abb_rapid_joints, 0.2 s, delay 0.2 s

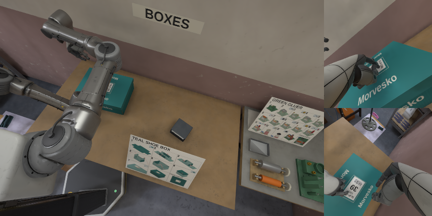R joints 81 32 -72 79 83 -89 -9, 681 -128 337, -16 -59 -79, 29 74 -61, 9, tips 16 33 134, 17 69 136, 7 47 80, -11 43 71. L joints 69 10 -106 95 9 -73 113, 534 -190 142, 21 -7 -98, -93 30 -22, 0, tips 27 -86 102, 30 -107 134, 5 -44 70, -11 -40 63. Torso joints 870. Base. Camera -40 -490 1062, 44 -11 -89, -7 -99 9
T_ROB_R: MoveAbsJ [80.7,32.5,-71.8,79.3,83.1,-89.4,-8.9], vmax, fine, tool0;
T_ROB_R: g_MoveTo 8.8;
T_ROB_R: Set_thumb [15.6,32.9,134.3];
T_ROB_R: Set_index [16.5,69.1,135.7];
T_ROB_R: Set_middle [7.1,46.9,80.0];
T_ROB_R: Set_ring [-10.6,43.3,71.4];
T_ROB_L: MoveAbsJ [69.0,10.4,-106.1,95.1,9.3,-73.0,112.5], vmax, fine, tool0;
T_ROB_L: g_MoveTo 0.0;
T_ROB_L: Set_thumb [27.3,-85.5,101.7];
T_ROB_L: Set_index [30.4,-106.6,134.1];
T_ROB_L: Set_middle [5.4,-43.6,70.2];
T_ROB_L: Set_ring [-10.9,-40.2,63.5];
Set_torso [869.8];
Set_base [0.0,0.0,0.0];

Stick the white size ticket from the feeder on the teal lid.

T_ROB_R: MoveAbsJ [74.3,49.0,-67.3,99.4,84.0,-85.4,-3.1], vmax, fine, tool0;
T_ROB_R: g_MoveTo 9.4;
T_ROB_R: Set_thumb [15.5,32.5,134.5];
T_ROB_R: Set_index [16.5,69.3,135.6];
T_ROB_R: Set_middle [6.9,47.2,79.6];
T_ROB_R: Set_ring [-10.6,43.6,71.5];
T_ROB_L: MoveAbsJ [69.1,14.3,-106.1,96.7,9.2,-70.8,111.8], vmax, fine, tool0;
T_ROB_L: Set_thumb [27.3,-85.6,102.4];
T_ROB_L: Set_index [30.9,-117.7,131.4];
T_ROB_L: Set_middle [5.7,-43.3,69.9];
T_ROB_L: Set_ring [-10.8,-40.2,63.4];
Set_torso [871.4];
Set_base [-0.1,0.0,0.0];
